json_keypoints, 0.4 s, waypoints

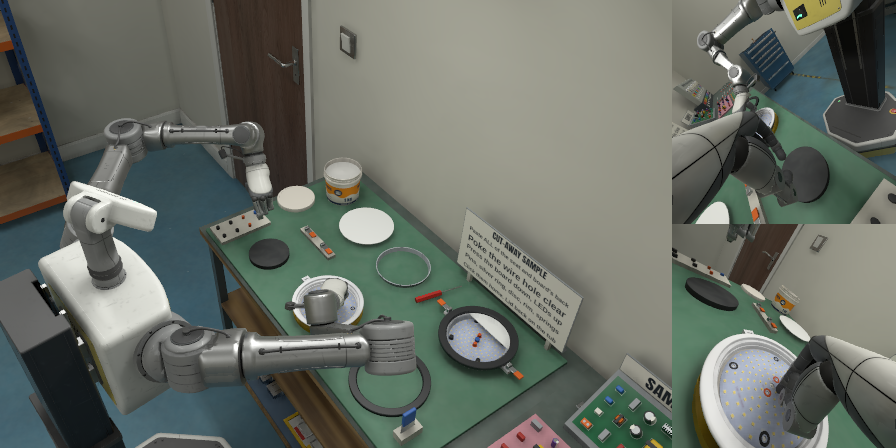R 573 -88 38, 20 13 -97, 81 53 24, 0, tips 22 47 87, 18 56 136, 7 47 81, -11 44 71. L 581 257 150, 0 1 -100, 38 92 1, 7, tips 17 -34 122, 18 -67 124, 7 -47 81, -11 -43 71. Base. Camera -202 -1000 1402, 49 57 -66, 76 -65 0
{"right": {"points": [549.3, -103.4, 154.9, 565.0, -93.5, 35.9, 581.3, -82.9, 40.6], "thumb": [22.5, 47.5, 86.6], "index": [17.8, 56.1, 135.8], "middle": [6.7, 47.3, 80.6], "ring": [-11.1, 43.6, 71.3]}, "left": {"points": [581.0, 256.2, 269.6, 586.4, 269.3, 149.7, 576.1, 244.5, 149.5], "thumb": [17.0, -34.0, 122.1], "index": [18.2, -67.3, 123.6], "middle": [6.7, -46.9, 80.5], "ring": [-10.6, -43.4, 71.3]}, "base": [0.0, 0.0, 0.000]}

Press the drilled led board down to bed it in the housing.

{"right": {"points": [550.7, -103.6, 136.6, 563.1, -95.6, 17.1, 579.5, -84.9, 21.2], "thumb": [22.9, 47.4, 86.4], "index": [18.8, 48.1, 132.8], "middle": [6.5, 47.1, 80.7], "ring": [-11.1, 43.6, 71.2]}, "left": {"points": [631.1, 328.9, 224.2, 630.1, 342.5, 104.2, 630.5, 315.0, 104.2], "thumb": [16.8, -33.8, 122.1], "index": [18.6, -68.0, 123.9], "middle": [6.7, -46.7, 80.7], "ring": [-10.6, -43.4, 71.9]}, "base": [-0.2, 0.1, 0.000]}
